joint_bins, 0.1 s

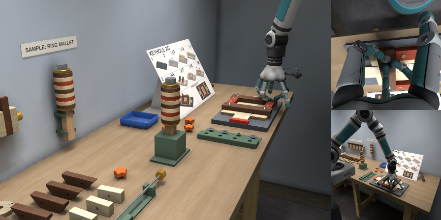R joints 43 38 118 0 24 -73, 387 -309 891, 0 0 -100, 87 49 0, 25, tips 0 -21 133, 99 -32 140, 13 16 133, -12 17 133, -103 -33 138. Torso joints 777. Base. Camera 182 1109 1309, 42 -85 -32, -90 -44 -1

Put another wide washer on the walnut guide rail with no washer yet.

127 126 129 128 130 131 53 128 128 128 131 127 126 128 128 128 128 128 128 126 128 127 128 128 128 128
